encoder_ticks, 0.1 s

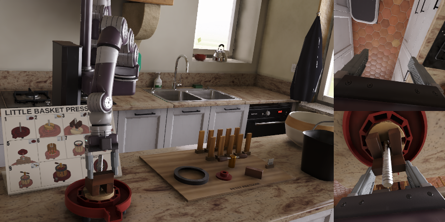R joints 122 64 -1 89 28 17 -59, -186 -634 137, 0 -26 -97, 100 0 0, 71. L joints 60 -7 25 123 0 39 -60, 189 415 352, 0 0 -100, 0 100 0, 94. Torso joints 993. Base. Camera -546 -1574 623, 50 82 -26, 86 -50 10
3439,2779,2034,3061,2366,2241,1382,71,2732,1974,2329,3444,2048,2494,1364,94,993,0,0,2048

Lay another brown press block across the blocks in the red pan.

3440,2780,2036,3061,2372,2239,1376,86,2732,1974,2329,3444,2048,2494,1364,94,993,0,0,2048
